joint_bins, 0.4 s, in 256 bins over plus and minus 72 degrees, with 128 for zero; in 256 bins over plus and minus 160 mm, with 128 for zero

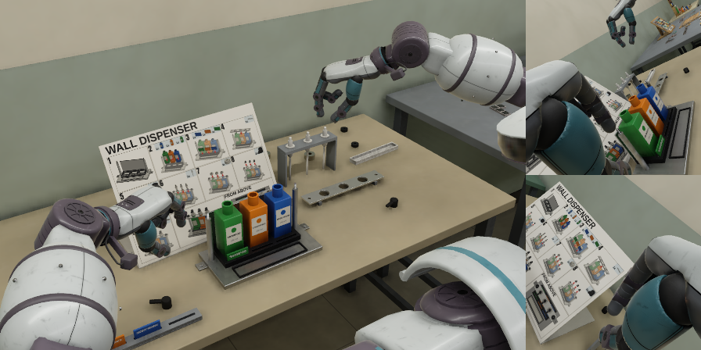R joints 121 42 -67 101 80 -58 14, 821 -33 1083, 19 20 -96, 66 69 28, 5, tips 21 40 153, 24 76 155, 9 54 93. L joints 105 97 -69 109 149 -48 -66, 614 444 1016, 29 -40 -87, -50 72 -49, 25, tips 22 -27 153, 22 -89 155, 9 -54 93. Torso joints 317. Base. Camera -245 648 1671, 77 -36 -52, -43 -90 -2

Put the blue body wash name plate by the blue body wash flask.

128 128 128 127 128 128 127 11 128 128 128 128 128 128 128 128 128 128 127 128 127 128 128 128 54 128 128 128 128 128 128 128 128 128 128 51 113 128
